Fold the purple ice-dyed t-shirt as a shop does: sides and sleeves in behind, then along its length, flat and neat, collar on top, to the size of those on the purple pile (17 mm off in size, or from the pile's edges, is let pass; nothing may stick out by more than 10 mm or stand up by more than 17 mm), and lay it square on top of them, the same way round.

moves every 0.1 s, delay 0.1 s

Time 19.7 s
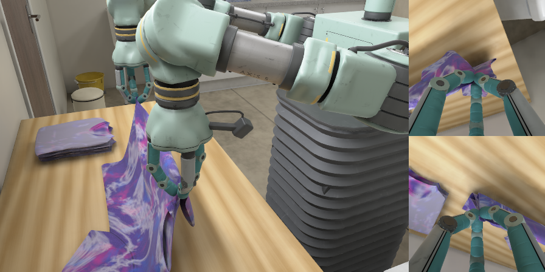C529 R454579445499600500536501407000t500497647i510507647m493504647e495532501 L490579351500600500537500407003t500503648i510493647m490493647e560536347

R490506497 L489506497
R493507498 L493507498
R496508499 L496508499
R501507500 L501507500
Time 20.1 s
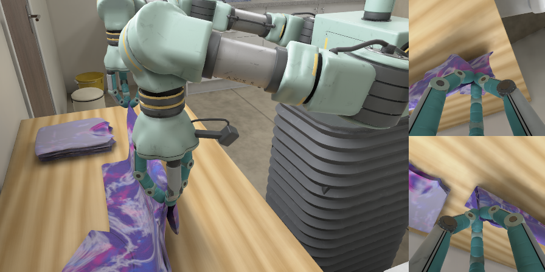C529 R449582443500600501536501407000t500497647i510507647m493504647e496533496 L486582349500600500537500407003t500503648i510493647m490493647e556536351

R505506502 L505506502
R510505504 L510505504
R514504506 L514504506
R517504507 L517503507
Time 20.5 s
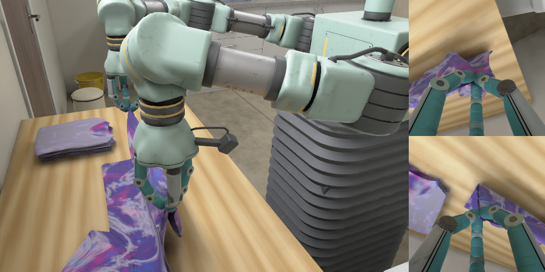C529 R450584443499600501536501407000t500497647i510507647m493504647e495535498 L486585349500600500537500407003t500503648i510493647m490493647e556538350

R519503508 L519503508
R520503509 L520503508
R521503509 L521503508
R521503508 L521503508e513510488
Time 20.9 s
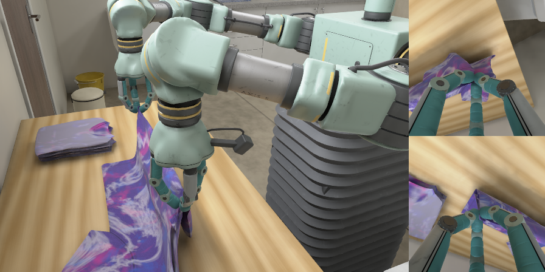C529 R456586446499600501536501407000t500497647i510507647m493504647e494536505 L492586351500600500537500407003t500503648i510493647m490493647e562540344

R521504508 L521504509e512511489
R520505508 L521505509e510513490
R519505508 L519504508e510509491
R513503506 L513503506
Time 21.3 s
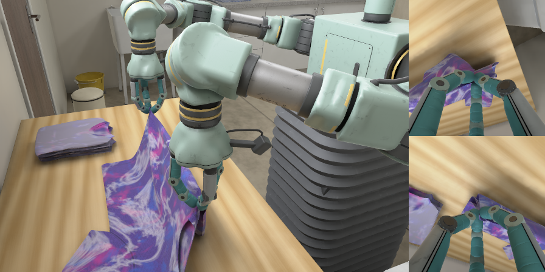C529 R463588448499600500536501407000t500497647i510507647m493504647e494538511 L499588354500600500537500407003t500503648i510493647m490493647e567544339

L507501503
hold
R501499501
hold
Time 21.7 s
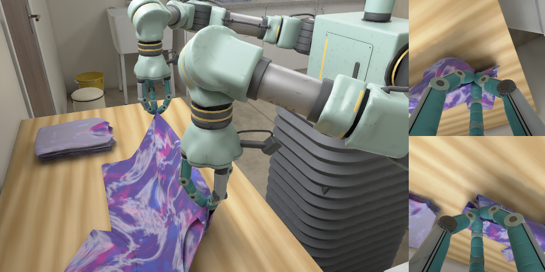C529 R466589449499600500536501407000t500497647i510507647m493504647e493539514 L502589355500600500537500407003t500503648i510493647m490493647e569545337

hold
hold
hold
hold
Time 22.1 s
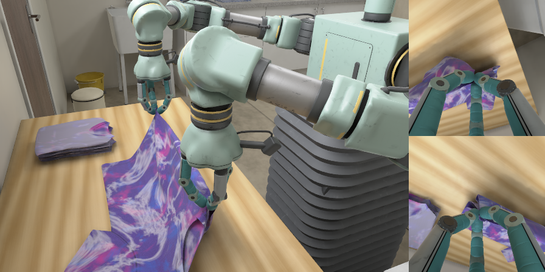C529 R466589450499600501536501407000t500497647i510507647m493504647e493539514 L502589355500600500537500407003t500503648i510493647m490493647e569545337

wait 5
R503504501499499499500 L503503501
R505510502 L505509502500501500500
R508517503 L507517503
R510521504 L509521504
R513525505 L512524505
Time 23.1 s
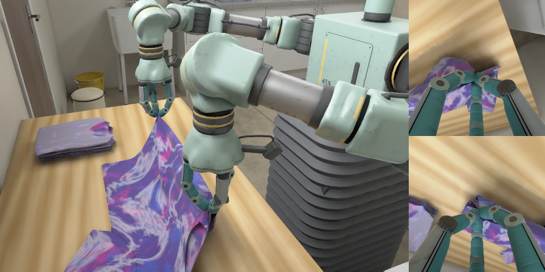C529 R467592450500600500537500407000t500497647i510507647m493504647e493541515 L503592356500600500536500407003t500503648i510493647m490493647e570547336

R515526507 L515525506
R519525508 L519525508
R522523509 L522524509
R524520509499500501500 L524521510499500502500
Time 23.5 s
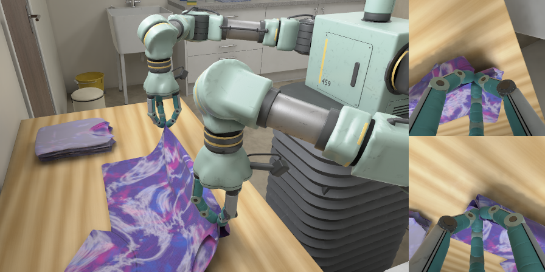C529 R472601452500600500537500407000t500497647i510507647m493504647e493548519 L508601357500600500536500407003t500503648i510493647m490493647e573554333

R525518510498500503500 L526518510498500504500
R527515511498500505500 L527514511498500506500
R528513511497500507500e503518519 L528513511498500507500e514511494
R528512511497500509500e504518518 L528512511497500508500e523517490
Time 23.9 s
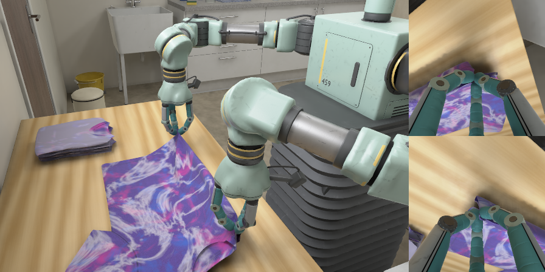C529 R480609455497600498537499407000t500497647i510507647m493504647e493554526 L516609361496600498536500407003t500503648i510493647m490493647e580560330

R528513511496500510500 L528513511496500509500
R527513512496500510500 L527512510496500510500
R527513511496500510500 L527513511496500510500
R526513510496500509500 L526513510497500510500
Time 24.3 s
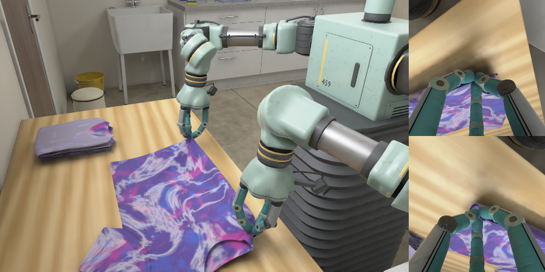C529 R489613459485599494537500407000t500497647i510507647m493504647e495560532 L525613364485599494537500407002t500503648i510493647m490493647e589566326

R524512509497500508500 L524512510497500509500
R521511508497500508500 L521510508497500508500
R519509507497500507500 L518508508497500507500
R515506506498500506500 L515506506498500506500
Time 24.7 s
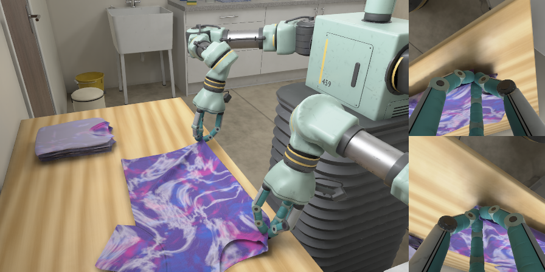C529 R497618462475596490537500407000t500497647i510507647m493504647e496563536 L534618368474596490537500407002t500503648i509493647m490493647e597570324

R511504505499500504500 L511504505499500504500
R506502503 L507502503
hold
R502499501
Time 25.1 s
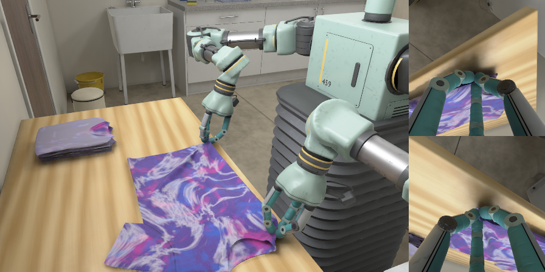C529 R501620463469594488537500407000t500497647i510507647m493504647e496565537 L538620369469594488537500407002t500503648i509493647m490493647e601572323

hold
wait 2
R500499501499500501500i473483479m525485479 L501499501499500501500t500477484i474517480m526516480
Rt500511491i483489487m515491487 Lt500489491i484511488m516510488
R501500501499501501500t500485500i503501497m494503498 L501499501499500501500t500513498i504499497m496499497
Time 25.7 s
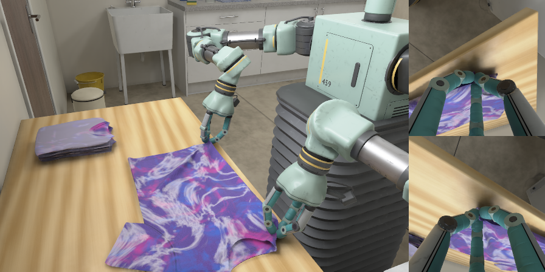C529 R501620463469594487537500407000t500497647i510507647m493504647e496565537 L538620369469594488537500407002t500503648i509493647m490493647e601572323

R501499501t500470500i518509500m479512500 Lt500528500i519491500m482490500
Rt500473500i521512501m476514502 Lt500526500i521488501m479487501
Rt500479500m480512502 Lt500522500i518489502
Rt500492499i509505500m491505500 Lt500509500i508495501m492495501
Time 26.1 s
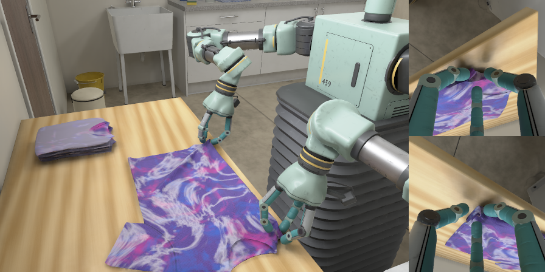C529 R501620463468594487536499407035t500473647i522513646m479512646e496566537 L538620369468594487537500407036t500526647i522487646m477487646e601572323

R502498501i502502500 L502498501m498499500
R502497501 L502496501
R503495501 L503494501
R504492501 L504492502500500499500
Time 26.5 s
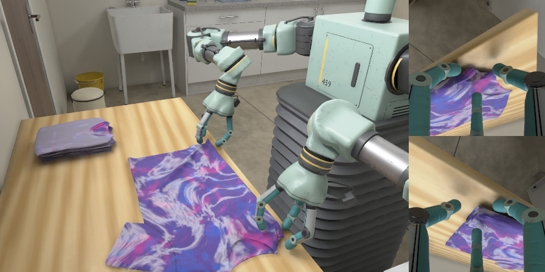C529 R502620464468594487536499407054t500465646i530518647m470517646e496565537 L538620369468594487537500407054t500535647i530482647m469482647e601572323

R504489502501500498500 L504489502500500498500
R503485502502500497500 L503485502501500497500
R501481501502500495500 L501481501502500496500
R497478499502500494500 L497478499502500494500
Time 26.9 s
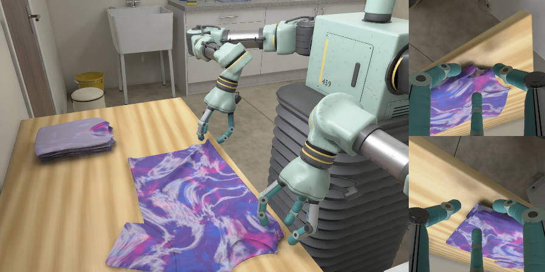C529 R503617464470594488536500407054t500465646i530518647m470517646e496563537 L539617370470594487537499407054t500535647i530482647m470482647e600570323

R492475497503500493500 L492475497503500493500
R486474495504500492500 L486473495503500491500
R482473493504500490500 L481473493504500490500
R477475491504500488500 L476475492504500489500
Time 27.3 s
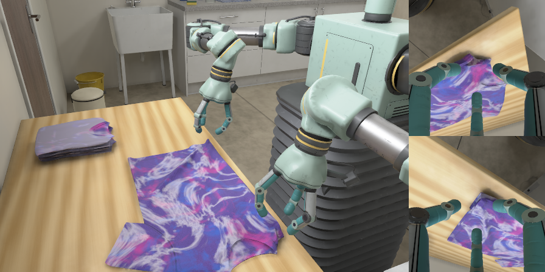C529 R500609463477597491536500407054t500465646i530518647m470517646e495558536 L537609369477597491537500407054t500535647i530482647m470482647e596565323

R473477490504500488500 L473477491505500488500
R472481489504500489500 L471481490504500489500
R473485490503500491500 L473485490503500491500
R482490493 L482491493502500495500
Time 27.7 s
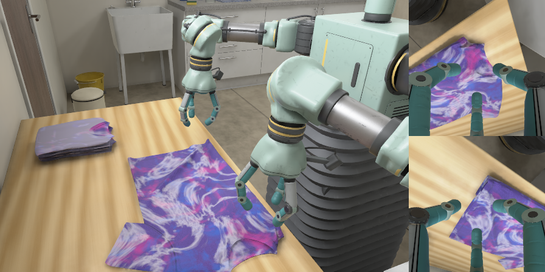C529 R492601460492600497536500407054t500465646i530518647m470517646e494552531 L528601366492600496537500407054t500535647i530482647m470482647e587558326

L492494497
R499498500500500500500
hold
hold
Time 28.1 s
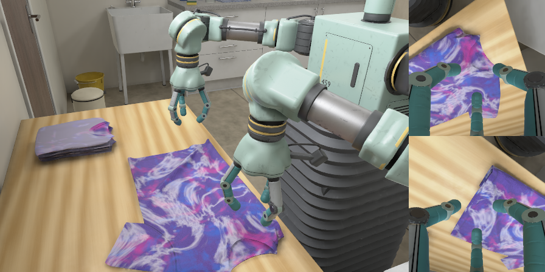C529 R487599458496600498536500407054t500465646i530518647m470517646e494550528 L523599364496600499537500407054t500535647i530482647m470482647e583556328

R490501497 L491502494
R479504493501500499500 L481504488500500499500
R471509490 L474509484
R470513489501499499500 L473513484500500498500
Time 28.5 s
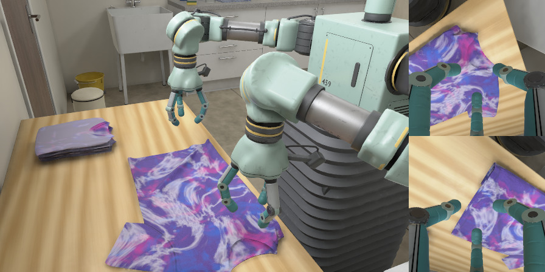C529 R484600457497600498536500407054t500465646i530518647m470517646e494550527 L521600362496600498537500407054t500535647i530482647m470482647e582556328

R472518490 L476518484
R474521490500500499500 L477521485500500499500
R477524492 L479523486
R478525492 L481525488
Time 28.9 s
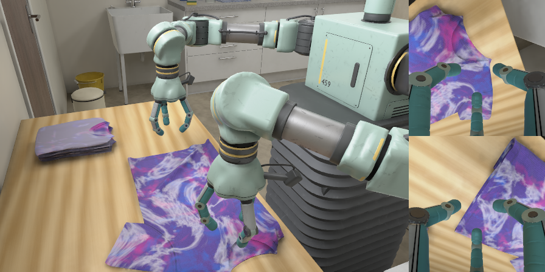C529 R473606453499600499537500407054t500465646i530518647m470517646e493552521 L511606356499600499537499407054t500535647i530482647m470482647e577558331

R481525493500500500500 L483525489500500500500
R483524494 L485524491
R486520495 L488520493500500499500
R489517497500500500500 L491517495
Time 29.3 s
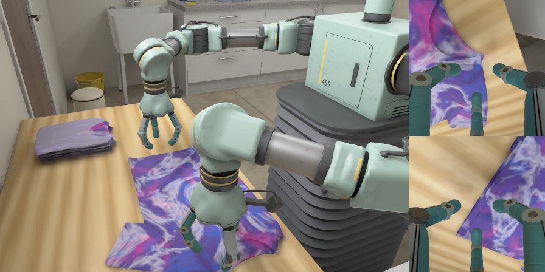C529 R466615450500600500537500407054t500465646i530518647m470517646e492557516 L505615351499600499536500407054t500535647i530482647m470482647e573562334

R493512498 L494512496500500500500
R496508499 L496508497
R498504500
R500500500
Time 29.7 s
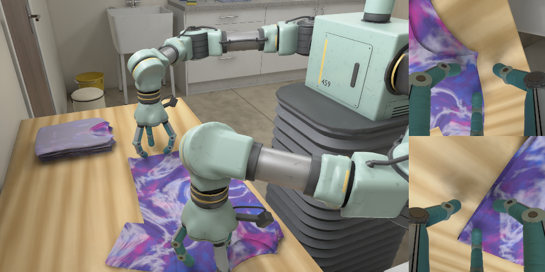C529 R463620449500600500537500407054t500465646i530518647m470517646e492560513 L502620350500600500537499407054t500535647i530482647m470482647e571565336

hold
hold
R501499501 L501499501
R501501501 L501501501
R501502501 L501502501
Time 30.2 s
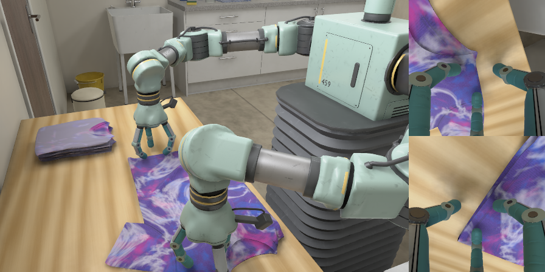C529 R462621448500600500537500407054t500465646i530518647m470517646e492561513 L501621349500600499537500407054t500535647i530482647m470482647e571565336

R501503501 L501502501
R501502501 L501502501
R501502501 L501502501
R501502500 L501502501
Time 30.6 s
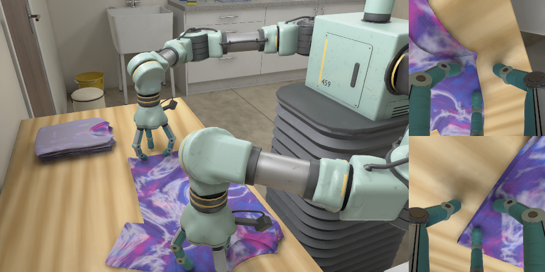C529 R462622448500600500537500407054t500465646i530518647m470517646e492561513 L502622350500600499537500407054t500535647i530482647m470482647e571566336

R501503500 L501502501
R501503500 L501502501
R501503501
Rm500500501 L500502500
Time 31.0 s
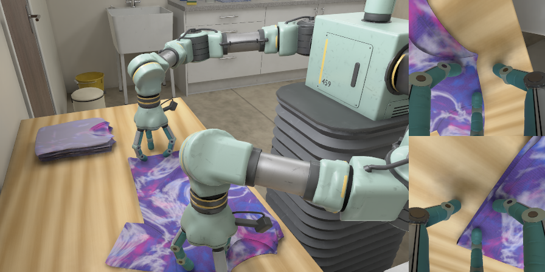C529 R462623448500600500537500407054t500465646i530517646m470517646e492562513 L502623350500600500537500407053t500535647i530483646m470483647e571566336

Lm501500500
R500503501501500500500
hold
R501503501
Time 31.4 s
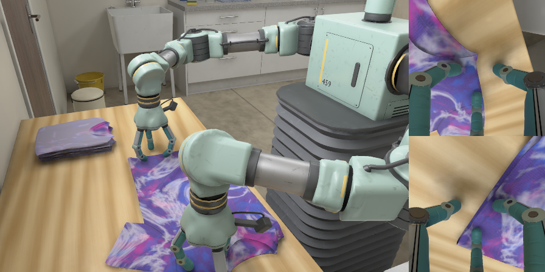C529 R462623448500600500537500407054t500465646i530517646m470517646e492562513 L501623350500600500537500407053t500535647i530483646m470483646e571566336

hold
R501503501m500501500
Ri500500501m500501501
Rt500504500i496498500m504498500 Lt500494499i496502500m504502500
R501502500 L501502501
Rt500504500i496498500m505498500 L501502502t500495500m504502500
R502502500t500504500i496498500m504498500 L500501502t500496500i496502500m504502500
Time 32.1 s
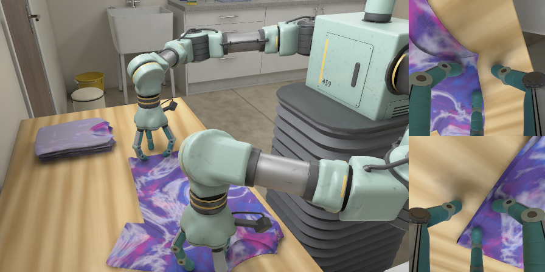C529 R462623448500600500537500407049t500468646i529516646m472516646e492562512 L501623350500600500537500407048t500531646i529484646m472484646e571566336

R502502500t500504500i496498500m504498500 L500501502t500496500i496501500m504502500
R502502499t500504500i496498500m504498500 Lt500495500i496501500m504502500
Rt500504500i496498500m504498500 L501501502t500496500i496501500m504502500
R502502499t500504500m504498500 L501501502t500496500m504502500
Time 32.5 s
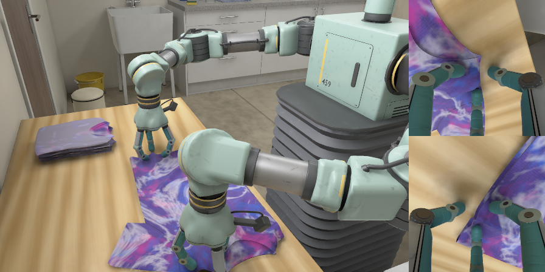C529 R463623448500600500537500407040t500473646i525514646m476513646e492562512 L501623350500600500537500407039t500526646i525486646m476486646e570566336

Rt500504501i497498501m504499501 L501501502t500496500i497501500m503502500
R502502499t500504501i497498501m503499501 L500501502t500496500i497501501m503502500
Rt500505500i497499500m504499500 L500501502t500496500i497501501m503502500
Rt500506499i496498500m504498500 L500501502t500496501i497501501m503502501
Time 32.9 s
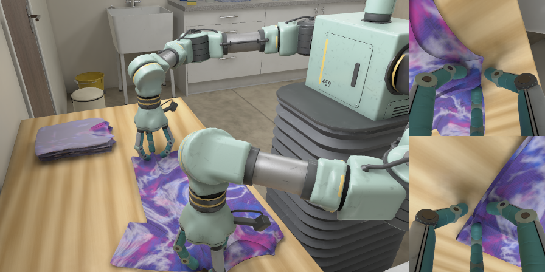C529 R463623447500600500537500407031t500477647i522512646m480511646e492562511 L501623351500600500537500407031t500521646i522488646m480488646e570567337

R501502500t500506499i496498500m504498500 Lt500496500i496501500m503502500
R502502500t500505500m504498500 L500501502t500495500i496501500m504502500
R502502499t500504500i496499500m504498500 Lt500494500m504502500
Rt500504500i496499500m504498500 L501501502i497501501m504502500
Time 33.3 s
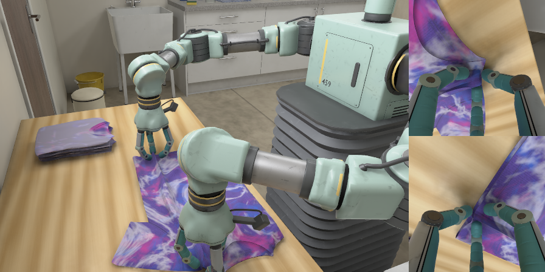C529 R463623447500600500537500407020t500484646i518509646m484509646e492562511 L501623351500600500537500407022t500516647i519490646m483490646e570567337

Rt500505500 L501502502t500495500i497501501m504502500
R501502500i497499501m503499501 L501502502t500494500i497501501m504502501
R501502500t500504500i497499501m503499501 L500502502i496502500m504502500
Rt500505500i496499500m504498500 Lt500494499i496502500m504502500
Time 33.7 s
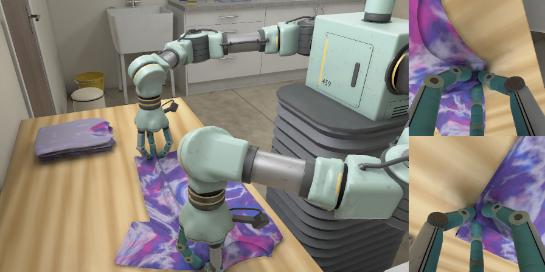C529 R463623446500600500537500407012t500489647i514508646m487507646e492562511 L501623352500600500537500407012t500510647i516492646m487493647e570567337

Rt500505500i496498500m504498500 Lt500494499i496502500m505503500
Rt500505500i496498500m504498500 L501501500t500494499i496502500
Rt500506499i496498500m501500500 Lt500499499i496502500m501500499
Rt500505499i495498500 Li495502500
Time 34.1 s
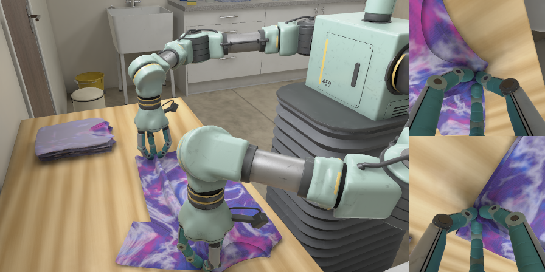C529 R463623446500600500537500407005t500492648i511506647m490506647e492562510 L500623352500600500537500407006t500507648i513493647m490494648e569566337

Rt500502499i495497500 Li495503500m501501499
R501502501t500504498i498499499m502498499 Lt500493497i494503497m507504497
Rt500512494i489493493m512492493 Lt500485492i485508490m516510490
Rt500520488i480488485m522487485 Lt500478487i477513482m525515482
Rt500525484i474485479m527484479 Lt500477485i474515480m527516479
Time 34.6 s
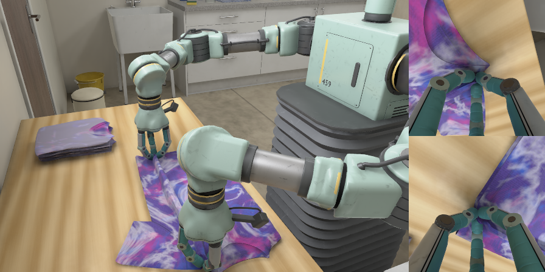C529 R463623446500600500537500407002t500494648i508505647m490507647e492562510 L500623352500600500537500407003t500506647i510494647m490493647e569567337

Rt500524484
Rt500523485i476487482 Li475515481
Rm526483480
hold
R502500501 L501500500
R502498502 L502498500
R503494502 L503495500
R505490503 L505491501
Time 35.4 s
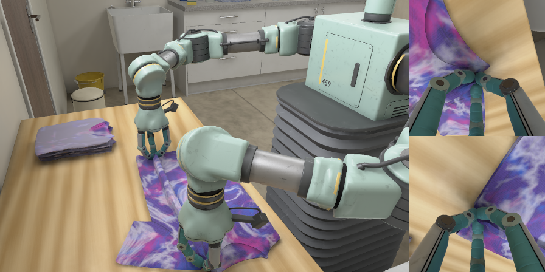C529 R463623446500600500537500407000t500495647i507503645m491507646e492562510 L500623352500600500537500407003t500505647i510493646m490493646e570566337

R507486503 L507486502
R509483504 L509482503
R510480505 L511480504
R512479505 L512479505
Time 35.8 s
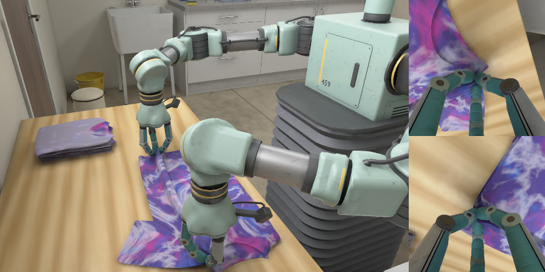C529 R465619447500600500537500407000t500496647i507503645m491507646e492560512 L502619352500600499537500407003t500505646i510493646m490493646e571564336

R514478506 L514478506
R515478506 L515478507
R516479507 L517479507
R517480507 L516479507
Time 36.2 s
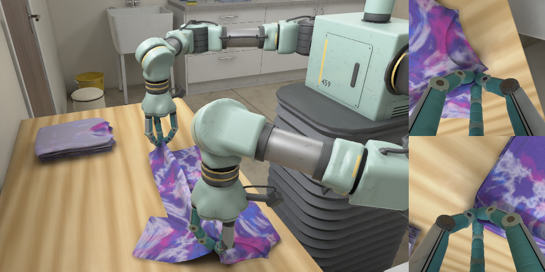C529 R469612448500600500537500407000t500496647i507503645m491507646e492555515 L507612354500600499537499407003t500505646i510493646m490493646e574561333

R516481507 L516481506
R515483506 L515483506
R512487505 L512487505
hold
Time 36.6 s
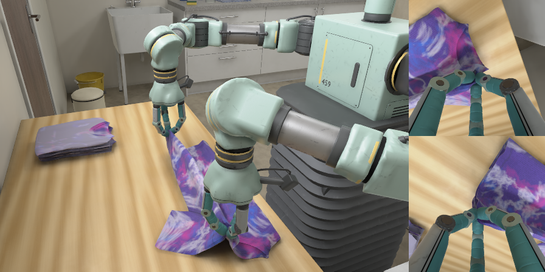C529 R475606451500600500537500407000t500496647i507503645m491507646e492552519 L512606356500600499537499407003t500505646i510493646m490493646e577557331

hold
hold
L501499501
hold
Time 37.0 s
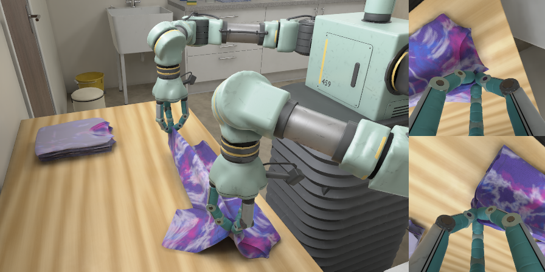C529 R476604451500600500537500407000t500496647i507503645m491507646e492551520 L513604357500600499537500407003t500505646i510493646m490493646e578556331

hold
hold
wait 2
R506492502 L506492503501500500500
R511485504499500500500 L511485505
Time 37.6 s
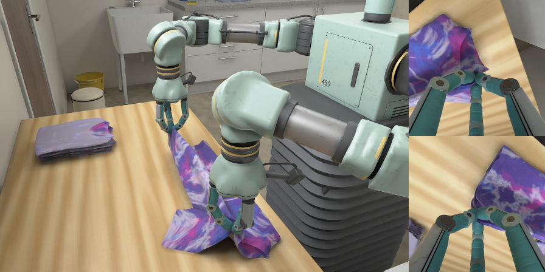C529 R476604451500600500537500407000t500496647i507503645m491507646e492551520 L514604357500600499537500407003t500505646i510493646m490493646e578556331

R517479507 L517478507
R520477510 L521477508
R523477511 L524477509
R524477511 L525477509
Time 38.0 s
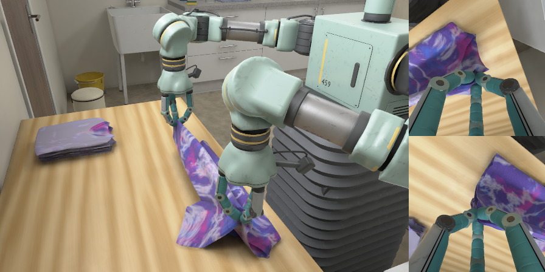C529 R481599453500600500537500407000t500496647i507503645m491507646e493548522 L518599359500600500537500407003t500505646i510493646m490493646e581554329

R525477511 L526476509
R525477511 L526476510
R525477511 L526477510
R525478510 L525478510
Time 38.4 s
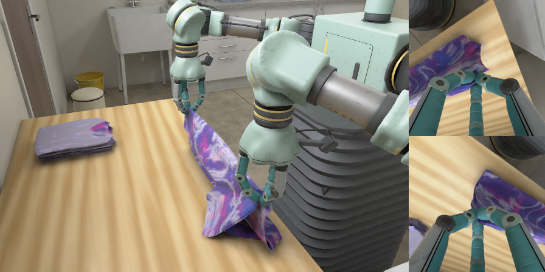C529 R489591457500600500537500407000t500496647i507503645m491507646e494544526 L527591362500600500537500407003t500505646i510493646m490493646e586550327

R524480510 L524480509500500499500
R522482509 L522482509
R520485508 L520485508
R518488507 L518487508
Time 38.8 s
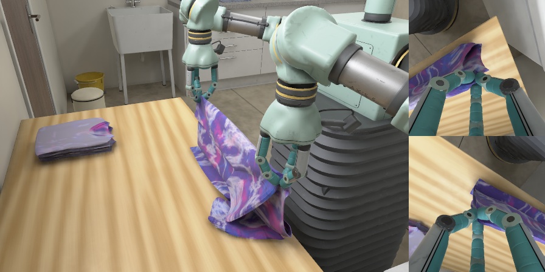C529 R497584460500600499537500407000t500496647i507503645m491507646e495540529 L535584365500600500537500407003t500505646i510493646m490493646e589546326

R514491506 L514490506
R511493505 L511493505
hold
R503497502
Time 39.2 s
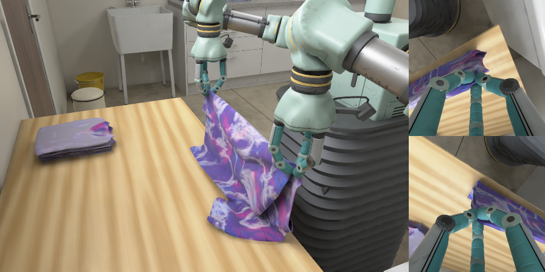C529 R503581462500600500537500407000t500496647i507503645m491507646e495539530 L540580367500600500537500407003t500505646i510493646m490493646e592544325

hold
hold
hold
hold
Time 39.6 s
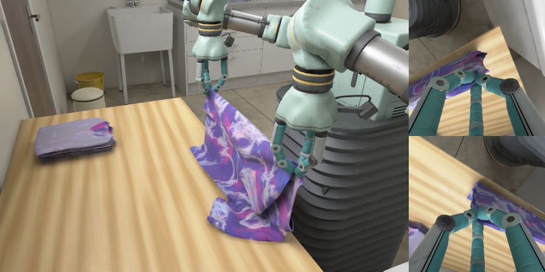C529 R503580462500600500537500407000t500496647i507503645m491507646e496538530 L541580367500600500537500407003t500505646i510493646m490493646e592544325

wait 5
R499500499 L499499500
R496502498 L495500499
R492503497 L491502497
R488505496 L488504496
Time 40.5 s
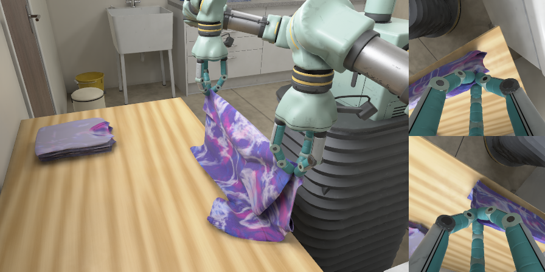C529 R502580462500600500537500407000t500496647i507503645m491507646e495538530 L540580367500600500537500407003t500505646i510493646m490493646e591544325

R484507495 L485507494500500501500
R482510493 L482510493
R480513493 L479514492
R478517492 L478517492
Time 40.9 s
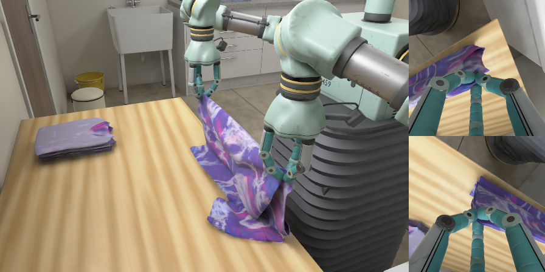C529 R497583460500600500537500407000t500496647i507503645m491507646e495540529 L535583365500600500537500407003t500505646i510493646m490493646e589545326

R477522492500500501500 L478522492
R478526492 L478526492
R480529492 L480529493
R482530493 L481530494
